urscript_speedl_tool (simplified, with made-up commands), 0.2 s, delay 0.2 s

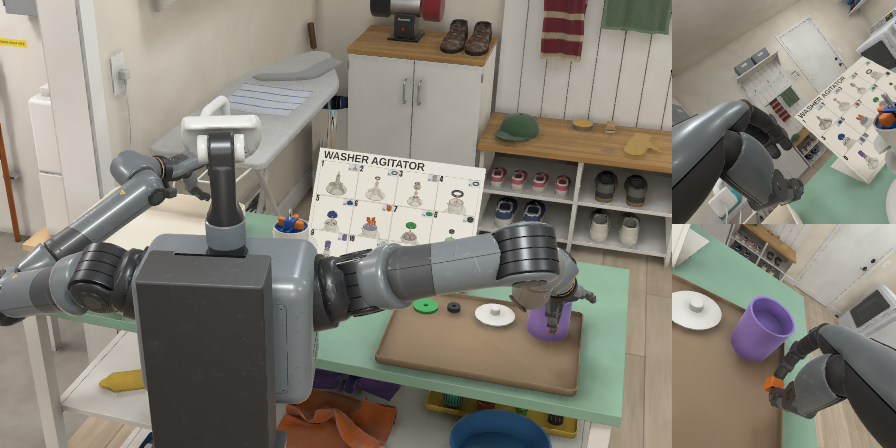R 463 1056 1572, 1 100 2, 57 -3 82, 54, tips 19 38 124, 25 63 123, 6 153 101, -22 144 97. L -272 875 1850, 39 81 43, -55 58 -60, 36, tips 17 -20 123, 26 -73 124, 6 -73 124, -15 -73 121. Base. Camera 1161, 0 46 89, 100 -1 0

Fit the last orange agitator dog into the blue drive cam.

right: speedl(in_tool([0.181, -0.070, -0.147, 0.02, 0.01, 0.55]), a=5)
right: rq_move(151)
right: set_thumb([0.000, 0.000, 0.000])
right: set_index([0.000, 0.000, 0.000])
right: set_middle([0.000, 0.000, 0.000])
right: set_ring([0.000, 0.000, 0.000])
left: speedl(in_tool([0.000, 0.000, 0.000, 0.00, 0.00, 0.00]), a=5)
left: rq_move(160)
left: set_thumb([0.000, 0.000, 0.000])
left: set_index([0.000, 0.000, 0.000])
left: set_middle([0.000, 0.000, 0.000])
left: set_ring([0.000, 0.000, 0.000])
set_base([0.000, 0.000, 0.00])
